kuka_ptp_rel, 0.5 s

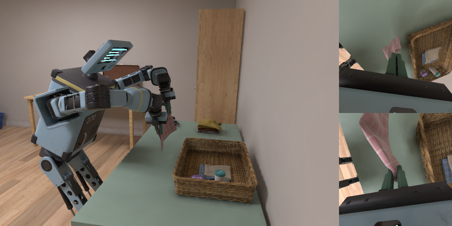R joints 134 32 -109 100 -69 57 -27, 521 -64 183, 8 38 -92, 100 -4 7, 10. L joints 140 36 -104 102 102 -75 -55, 532 140 245, 22 -13 -97, 85 -47 25, 2. Torso joints 424. Base. Camera 810 -1305 622, -18 95 -25, 98 19 1

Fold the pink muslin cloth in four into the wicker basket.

R: PTP_REL {A1 4.16, A2 -1.80, A3 -4.83, A4 1.75, A5 -8.39, A6 3.12, A7 4.68}
R: GRIP(5.5)
L: PTP_REL {A1 -1.25, A2 -3.30, A3 -3.74, A4 1.09, A5 -5.40, A6 1.98, A7 21.11}
L: GRIP(1.5)
